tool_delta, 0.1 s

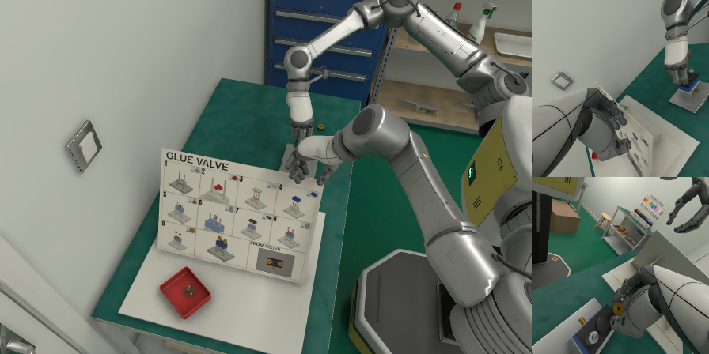R 127 804 833, -1 100 0, 8 0 -100, 21, tips 15 30 134, 26 67 136, 6 66 135, -12 46 60. L 118 645 547, 0 100 0, 86 0 -52, 24, tips 15 -30 134, 25 -71 135, 6 -71 135, -11 -72 131. Base. Camera 963, 2 77 64, 100 -2 0

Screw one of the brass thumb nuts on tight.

R499500500500500446512t499494500i500509499m500510500r500498505 L499499501500500500499t500500500i500500500r500501500 B500500500
